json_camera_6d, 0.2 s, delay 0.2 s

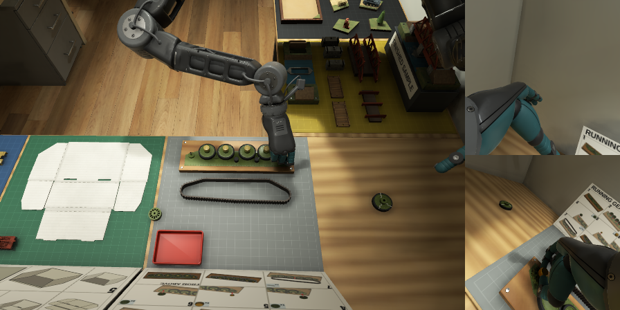R 132 3 828, 2 52 86, 23 83 -51, 3, tips 14 33 107, 21 59 108, 7 45 70, -11 42 62. L 343 48 402, -50 83 25, -65 -56 52, 96, tips 15 12 123, 21 -106 124, 4 -106 125, -13 -107 122. Base. Camera 748, -2 -52 -86
{"right": {"position": [0.132, 0.003, 0.828], "rotation": [0.974, -0.202, 0.105, 0.227, 0.831, -0.508], "gripper": 0.003, "thumb": [0.014, 0.033, 0.107], "index": [0.021, 0.059, 0.108], "middle": [0.007, 0.045, 0.070], "ring": [-0.011, 0.042, 0.062]}, "left": {"position": [0.343, 0.048, 0.402], "rotation": [-0.573, -0.101, -0.813, -0.646, -0.555, 0.524], "gripper": 0.096, "thumb": [0.015, 0.012, 0.123], "index": [0.021, -0.106, 0.124], "middle": [0.004, -0.106, 0.125], "ring": [-0.013, -0.107, 0.122]}, "base": [0.000, 0.000, 0.000]}

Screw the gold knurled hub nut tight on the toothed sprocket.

{"right": {"position": [0.133, 0.003, 0.828], "rotation": [0.974, -0.202, 0.105, 0.227, 0.831, -0.507], "gripper": 0.005, "thumb": [0.019, 0.031, 0.106], "index": [0.018, 0.062, 0.108], "middle": [0.007, 0.045, 0.070], "ring": [-0.011, 0.042, 0.061]}, "left": {"position": [0.343, 0.048, 0.402], "rotation": [-0.573, -0.101, -0.813, -0.645, -0.555, 0.525], "gripper": 0.096, "thumb": [0.015, 0.012, 0.123], "index": [0.021, -0.106, 0.124], "middle": [0.004, -0.106, 0.125], "ring": [-0.013, -0.107, 0.122]}, "base": [0.000, 0.000, 0.000]}
